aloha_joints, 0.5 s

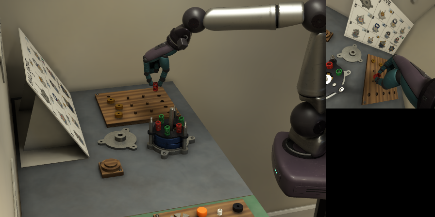R joints -28 6 -34 92 6 46 -5, 553 -13 132, 0 -1 -100, 100 -5 0, 4, tips 15 33 124, 16 59 126, 7 44 64, -10 42 58, -21 41 52. Torso joints 494. Base. Camera 454 1466 844, 4 -88 -48, -100 -6 3
[-0.488, 0.106, -0.596, 1.608, 0.105, 0.799, -0.084, 0.04, 0.015, 0.033, 0.124, 0.016, 0.059, 0.126, 0.007, 0.044, 0.064, -0.010, 0.042, 0.058, -0.021, 0.041, 0.052, 0.494, 0.000, 0.000, 0.000]

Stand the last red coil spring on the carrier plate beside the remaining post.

[-0.721, -0.047, -0.422, 1.761, -0.428, 0.888, 0.699, 0.00, 0.016, 0.041, 0.122, 0.017, 0.050, 0.124, 0.007, 0.044, 0.064, -0.010, 0.041, 0.058, -0.021, 0.041, 0.052, 0.494, 0.000, 0.000, 0.000]
